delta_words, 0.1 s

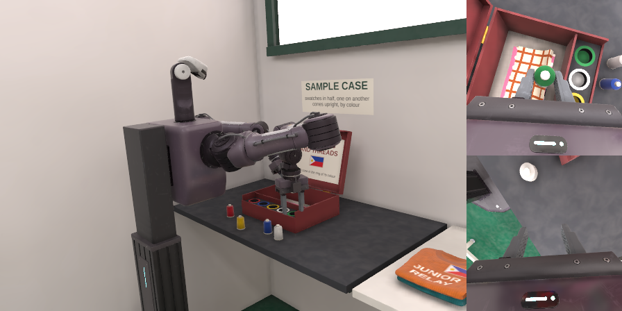R 181 506 1347, 0 100 1, 95 -1 30, 55. L 223 500 1643, 42 83 -37, -67 0 -74, 32. Base. Camera 653, -2 21 98, 100 8 0

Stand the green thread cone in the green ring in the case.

R right 0 L near 5 ccw 1 close 5 B500500500
